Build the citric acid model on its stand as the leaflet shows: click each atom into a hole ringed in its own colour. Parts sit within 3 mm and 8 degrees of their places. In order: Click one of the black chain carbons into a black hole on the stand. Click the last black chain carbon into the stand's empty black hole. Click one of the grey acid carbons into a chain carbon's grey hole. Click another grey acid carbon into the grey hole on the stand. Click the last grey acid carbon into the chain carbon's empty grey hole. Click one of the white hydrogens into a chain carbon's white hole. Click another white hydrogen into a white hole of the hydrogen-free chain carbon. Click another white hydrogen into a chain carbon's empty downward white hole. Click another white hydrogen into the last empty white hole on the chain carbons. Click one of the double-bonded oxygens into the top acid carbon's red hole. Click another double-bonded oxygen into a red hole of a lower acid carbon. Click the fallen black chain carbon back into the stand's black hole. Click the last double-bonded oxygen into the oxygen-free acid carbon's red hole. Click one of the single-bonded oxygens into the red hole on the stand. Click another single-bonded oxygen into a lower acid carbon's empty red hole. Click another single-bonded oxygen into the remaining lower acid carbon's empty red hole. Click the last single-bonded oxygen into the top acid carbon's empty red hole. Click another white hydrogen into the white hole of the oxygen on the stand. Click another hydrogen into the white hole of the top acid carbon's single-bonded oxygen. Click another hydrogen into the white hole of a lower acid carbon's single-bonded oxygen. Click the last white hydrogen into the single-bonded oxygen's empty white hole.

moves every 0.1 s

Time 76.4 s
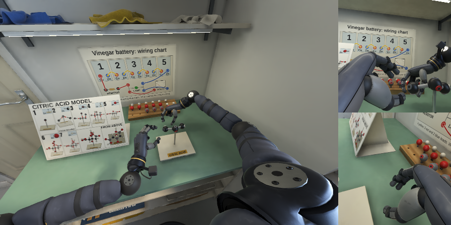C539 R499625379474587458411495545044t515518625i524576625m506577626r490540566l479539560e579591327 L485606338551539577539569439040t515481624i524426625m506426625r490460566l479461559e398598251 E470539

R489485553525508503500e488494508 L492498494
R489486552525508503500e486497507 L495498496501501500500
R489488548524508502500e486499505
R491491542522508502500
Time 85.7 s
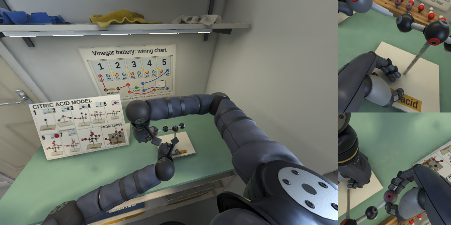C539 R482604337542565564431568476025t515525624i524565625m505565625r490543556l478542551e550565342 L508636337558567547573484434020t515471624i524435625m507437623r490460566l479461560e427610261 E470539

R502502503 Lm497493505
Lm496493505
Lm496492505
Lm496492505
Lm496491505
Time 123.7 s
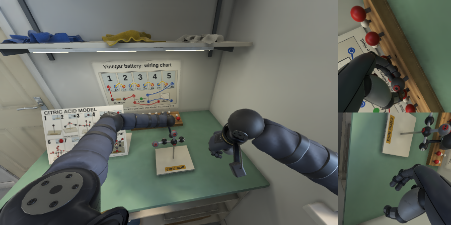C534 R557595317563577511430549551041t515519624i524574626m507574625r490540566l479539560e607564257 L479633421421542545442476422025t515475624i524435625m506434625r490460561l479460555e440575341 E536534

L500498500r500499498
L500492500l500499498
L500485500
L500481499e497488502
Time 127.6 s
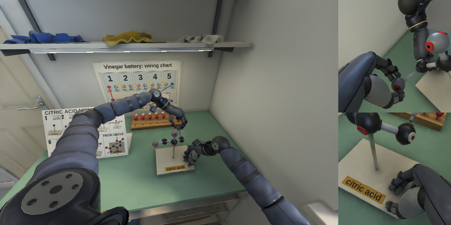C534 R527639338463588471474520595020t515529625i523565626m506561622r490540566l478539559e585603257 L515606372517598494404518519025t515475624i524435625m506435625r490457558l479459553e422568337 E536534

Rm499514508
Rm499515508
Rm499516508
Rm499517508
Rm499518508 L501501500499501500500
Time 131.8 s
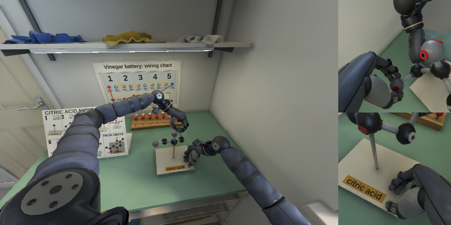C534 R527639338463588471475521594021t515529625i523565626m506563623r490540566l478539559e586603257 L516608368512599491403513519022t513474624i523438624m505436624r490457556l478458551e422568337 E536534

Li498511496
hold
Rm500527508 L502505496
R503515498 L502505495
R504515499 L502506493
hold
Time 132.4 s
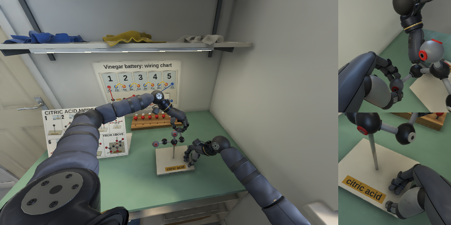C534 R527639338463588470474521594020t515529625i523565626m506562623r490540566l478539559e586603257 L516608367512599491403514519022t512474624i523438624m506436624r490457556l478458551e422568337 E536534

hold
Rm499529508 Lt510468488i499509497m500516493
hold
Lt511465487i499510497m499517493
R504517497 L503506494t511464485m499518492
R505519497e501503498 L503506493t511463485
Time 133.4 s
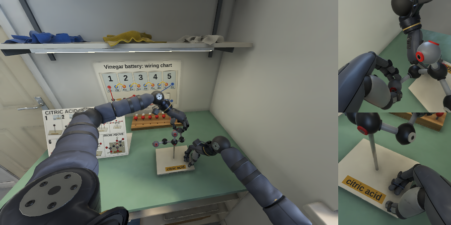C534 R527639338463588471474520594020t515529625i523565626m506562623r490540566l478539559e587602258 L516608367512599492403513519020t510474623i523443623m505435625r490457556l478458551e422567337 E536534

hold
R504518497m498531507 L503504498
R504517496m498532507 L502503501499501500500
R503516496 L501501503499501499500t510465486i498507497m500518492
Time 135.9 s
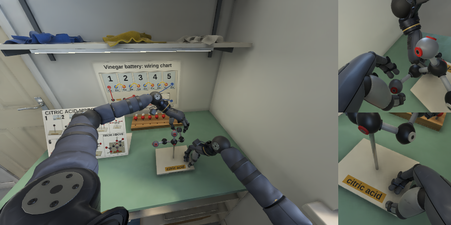C534 R527639338463588471475521594021t515529625i523565626m506564623r490540566l478539559e586602258 L516608368518598491405519523040t515481624i523426625m506426626r490459564l478461558e421568336 E536534

Rm499524507 Lr500500502l501500501
L500500502r500501501
L499492503r500501501
L498484504499500501500l500500501
L497482506496497501500
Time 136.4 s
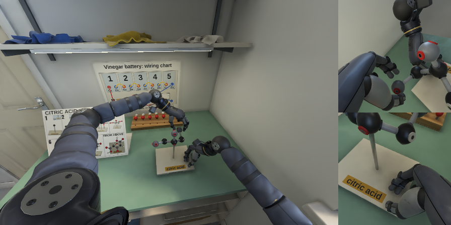C534 R527639338463588471475521594021t515529625i523565626m506564623r490540566l478539559e586602258 L515604368517598491404519523040t515481624i523426625m506426626r490460566l479461559e421567337 E536534

Rm498524507 L498484508492494502500t500496500i500503500m500505499
L499488512487490504500t500495500i500504500
L499492515482487505500t500495500i500504500m500505500
L500497517479484506500t500496500i500504500m500504500
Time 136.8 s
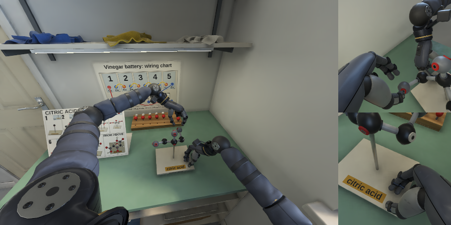C534 R527639338463588471474520594021t515529625i523565626m506564623r490540566l478539559e586602258 L514598371515596475402517506032t515477624i523429625m506431625r490460566l479461560e423566338 E536534

Rm499524507 L500501518477483508500t500496500i500504500m500504500
L500505518477483509500t500496500i500504500m500505500
L499508517477483509500t500496500i500504500m500504500
L499509516477483509500t500496500i500504500m500504500e515498506
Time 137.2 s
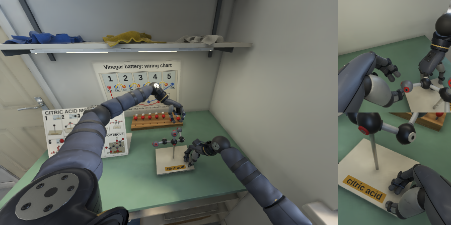C534 R527639338463588471474520594021t515529625i523565626m506564623r490540566l478539559e586602258 L513599377514584448403502477022t515472624i523434625m506436625r490460566l479461560e430566341 E536534

L500510515478484509500t500496500i500504500m500505500
L500510515478484509500t500496500i500504500
L499511513478484508500t500496500i500504500m501505500
Rm500524507 L499511510480486508500t500496500i500504500
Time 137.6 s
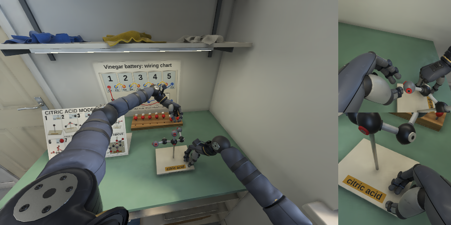C534 R527639338463588471474520594021t515529625i523565626m506564623r490540566l478539559e586602258 L513601381520565426412478457012t515467624i523439625m506441625r490460566l479461560e437567343 E536534

L500510507483488508500t500496500i500504500m500502500
L502509503486491506500t500496499i500501500m500502499
L502509499488495504500t501485495i499506498m499507497r500500498l500500498
L502509494492497503500t500494498i500503499m500503499r499500500l500500499
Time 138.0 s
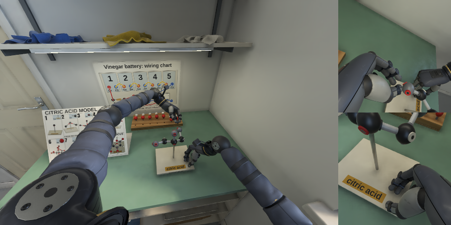C534 R527639338463588471474521594021t515529625i523565626m506564623r490540566l478539559e586602258 L513603382525550417421462453004t515463624i523442625m506444625r490460566l479461560e440568344 E536534

L502507492t502485494i499508497m499507497r500500498l500500498
L502504495t502486494i499508497m499507497r500500497l501500497
Lt499507503i500498502m500496502r500500501l501500501
Lt499506502i500498501m501497501r500500501l500500501
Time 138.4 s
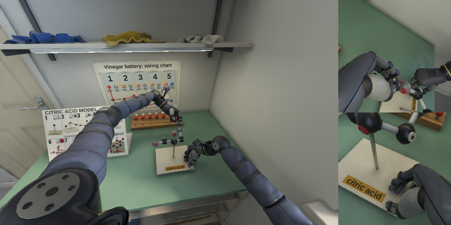C534 R527639338463588471475521595021t515529625i523565626m506564623r490540566l478539559e586602258 L514605378526547416422458453000t516455622i523446624m505448623r490460563l479461557e438569343 E536534

L500502502t499508503i500498501m501495502r500500502
L500502502r500500501l500500501
Rm499524508
L501503500
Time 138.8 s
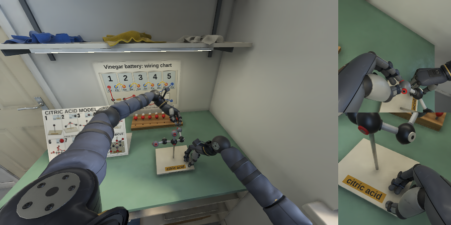C534 R527639338463588471475521594021t515529625i523565626m506564623r490540566l478539559e586602258 L514605378526547416422458453004t515463624i523444625m506444625r490460565l479461559e438569343 E536534

L502505497
L501506496
Rm498524507 L501505497
L502504498
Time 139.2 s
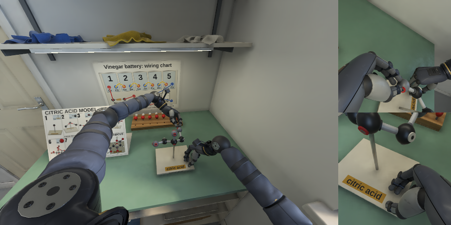C534 R527639338463588471475520594021t515529625i523565626m506564624r490540566l478539559e586602258 L514607376526547416422458453004t515463625i523444625m506444625r490460566l479461559e436570342 E536534

L502503499
L501503500
Rm499524507
hold
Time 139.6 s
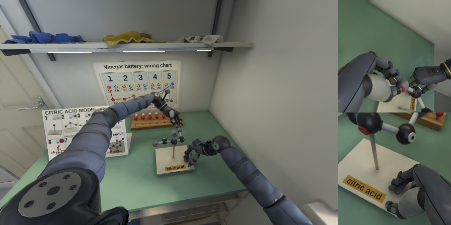C534 R527639338463588471474520594021t515529625i523565626m506563624r490540566l478539559e586602258 L514607375526547416422458453004t515463625i523444625m506444625r490460566l479461559e435570342 E536534

hold
L501502500500500500500t501499500
L501502498501500499500
L502503496502500499500
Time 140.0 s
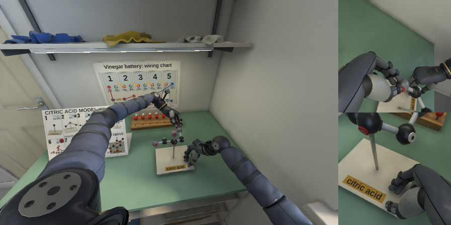C534 R527639338463588471474521594021t515529625i523565626m506563623r490540566l478539559e586602258 L514607375526548416422459452004t515463625i523444625m506444625r490460566l479461559e434570342 E536534

Rm500525507 L502503495502500499500
L502503495501501500500
R503516496497500499500
Lt500500499m500501500
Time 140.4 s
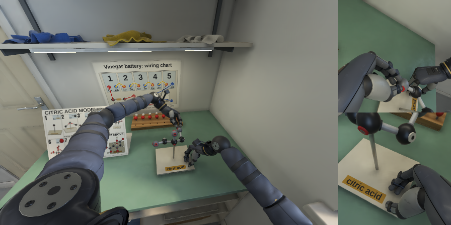C534 R527639338463588471475521594021t515529625i523565626m506563623r490540566l478539559e586602258 L514607374527550418422461451004t515462624i523444625m506443625r490460566l479461559e432570341 E536534

L503504496
Lt500501500
L503504495t500499500i500501500
Lt501490497i499505498m500504498r500500499l500500499e497496499
Lt502482494i498509497m499508497r500500497l500500497
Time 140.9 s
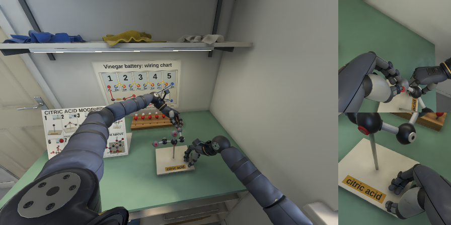C534 R527639337463588471474521594021t515529625i523565626m506563623r490540566l478539559e587602257 L514607374527550418422461451002t515461623i523444625m506444624r490460565l479461559e432569341 E536534

Rm499526508 Lt501489496i499506498m500505498
Lt501497499i500503499m500500501r500500497
L503505495r500499498l501499498
Lm500498501
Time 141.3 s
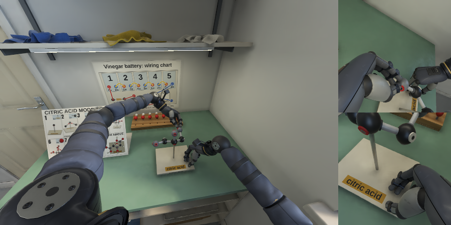C534 R527639338463588471475521594021t515529625i523565626m506563623r490540566l478539559e587602258 L514607374527550418422461451000t515459623i524443625m506447623r490459562l479460556e432568341 E536534

R503515498 L503505493r500499498
R504515498 L503505491l500500499
R504515498m499527508 Lr500499498l500500499
hold
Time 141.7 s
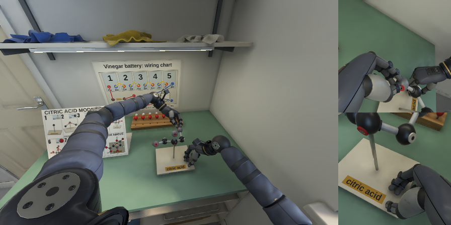C534 R527639338463588470474521594020t515529625i523565626m506562623r490540566l478539559e587602258 L514607373528550418422462450000t515459623i524442626m506447623r490459560l479460554e431568340 E536534

Rm499528508
Rm499529508
hold
L504505494r500500501
L504504496
Rm499530507 L504503496499500504500
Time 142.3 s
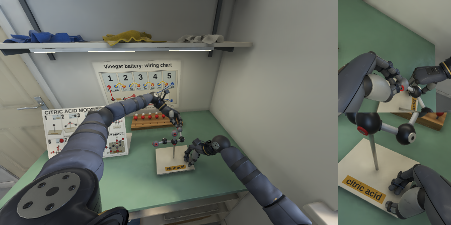C534 R527639338463588470474521594020t515529625i523565626m506562623r490540566l478539559e586602258 L514607374527550418422461450000t515459623i524443626m506447623r490458560l479460554e432568341 E536534

L504503496499499506500
L503504496499500505500
Rm499530507 L503504496499501502500
L503504496499502499500
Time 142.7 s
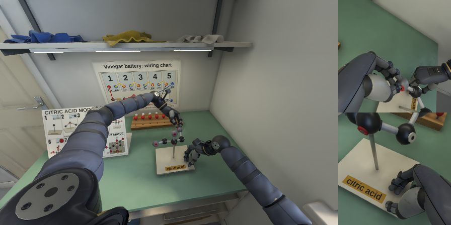C534 R527639338463588470474521594021t515529625i523565626m506563623r490540566l478539559e586602258 L514606374527551418425457449000t514459623i524443626m506447623r490458560l479460554e432567341 E536534

L503504496500502498500
R504516498 L503505494500502499500
R505518498 L504506492
R505519497 L504506491
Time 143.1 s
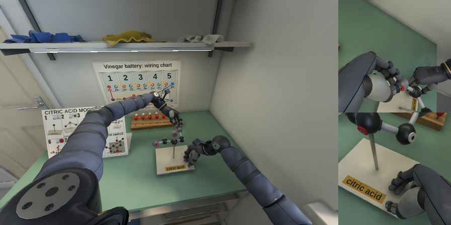C534 R527639338463588470474521594020t515529625i523565626m506562623r490540566l478539559e586602258 L514606374527551418424460449000t515459623i524443626m506447623r490458560l479460554e431568341 E536534

R505519497m498531508 L504507489
Rm498532508
Ll500500501
hold
hold
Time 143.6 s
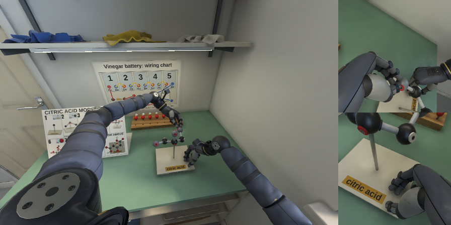C534 R527639338463588471474521594020t515529625i523565626m506562622r490540566l478539559e587602258 L514606373528551419424460449000t515458622i525442626m506446623r490458560l478460555e431568340 E536534

R507519498 L504508488
R508519499m498533508 L504508487
L504508487498503501500r500501501
hold
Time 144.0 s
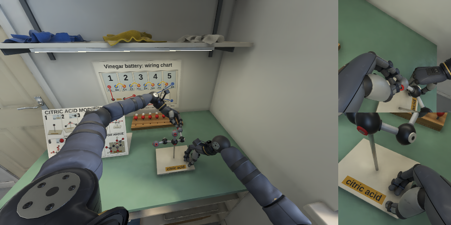C534 R527639338463588470474521594020t515529625i523565626m506561622r490540566l478539559e587602258 L514606373529551419424461448000t515458622i525441626m506446623r490458561l478460555e430568340 E536534

Rm499535508
hold
Rm498536508 L505508488
R507518497 L505507490
R506517497 L504506493
R506516496m498537507 L503505495
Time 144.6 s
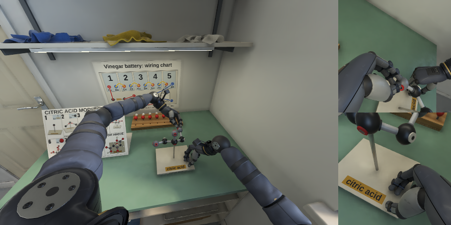C534 R527639338463588470474521594020t515529625i523565626m506561622r490540566l478539559e587602258 L514606373529550419424460449000t515458622i525442626m506447623r491459561l478460555e431568340 E536534

R505516496 L502504497
R504516497 L501503500
R503516497 L500502502
hold
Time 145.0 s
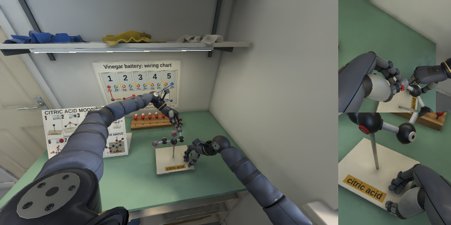C534 R527639338463588470474521594022t515529625i523565626m506565623r490540566l478539559e586602258 L513606374527550418423459450000t515458623i525442626m506446624r491459561l478460555e431568341 E536534

Rm498532507
R502516499m498530507 Lr499500499
hold
Rm499529507
hold
Rm499528507 Lr500499499l501500499
hold
Rm499527507
Lt500506502i499502499m500498501r500501505l500501504
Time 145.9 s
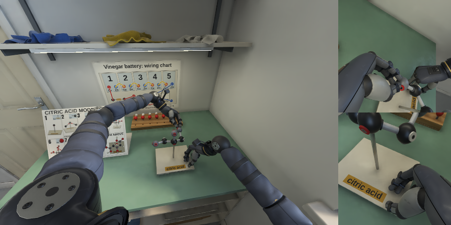C534 R527639338463588471474521594022t515529625i523565626m506565623r490540566l478539559e586602258 L513606374526550418423459451000t515457622i524442626m506446624r490458560l479460554e431568341 E536534

Rm499526508 Ll500501505
R502515499 L500501503r500501505
R501507499498500500500m500525508 L498497510i499503499m500498501r500500502
R500499499500500500500 L495493518500499501500r500500501
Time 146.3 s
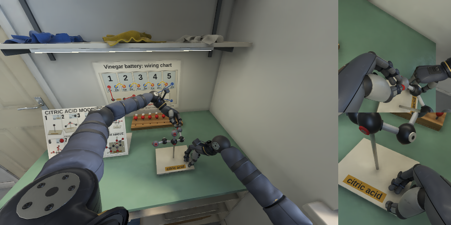C534 R527638337463588471475521594022t515529625i523565626m506566625r490540566l478539559e587602258 L513606375526550417423459451004t515463624i524444625m506444625r490460566l479461559e433568342 E536534

R500493500 L490492522501496503500
R500490500m500518503 L482493521503493506500t500505500i500495500m500495500
R500489499499500501500m500507501 L469497523505488511500t500513500i500486501m500487500
R501487499m500490498 L456500525506484515500t500513500i500485501m500487500
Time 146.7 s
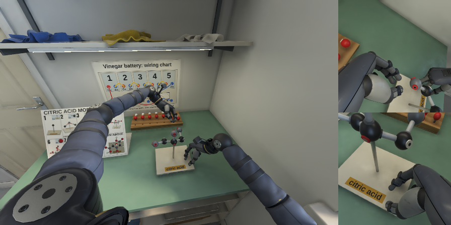C534 R527634336462588471475520595033t515528625i523565626m506588631r490540566l478539559e587601257 L504603384530556422433454441014t515468624i523439625m506438625r490460566l479461559e430564340 E536534

R502489498500500501500m500481496 L448503526507481518500e473483490
R502493499m500481495 L444505527508479519500
R502497500 L442507526508479519500
R501498500 L442508524508480518500
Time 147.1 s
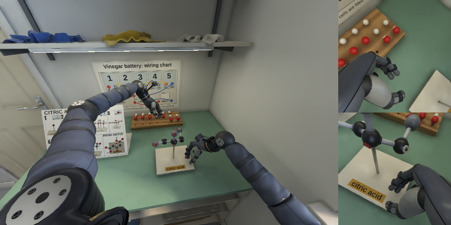C534 R527630336462588471475520595023t515528625i523565626m506567626r490540566l478539559e588600257 L481606396533572439468448421032t515476624i523429626m506429625r490460566l479461559e419559336 E536534

L446507522508481517500
L451506519508482515500
L459505515507485513500
L467505512505489510500
